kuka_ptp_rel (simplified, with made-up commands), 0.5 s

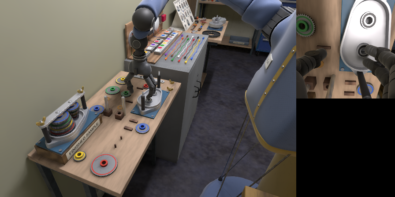R joints 118 29 -123 118 -63 13 7, 669 -117 77, 0 0 -100, -98 21 0, 77, tips 0 -51 177, 15 49 178, -15 49 178. Torso joints 644. Base. Camera 468 725 656, 15 -80 -58, -98 -19 0

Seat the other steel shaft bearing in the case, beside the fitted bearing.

PTP_REL {A1 -1.25, A2 -0.09, A3 -0.42, A4 -0.69, A5 0.39, A6 -1.10, A7 -0.60}
GRIP(77.4)
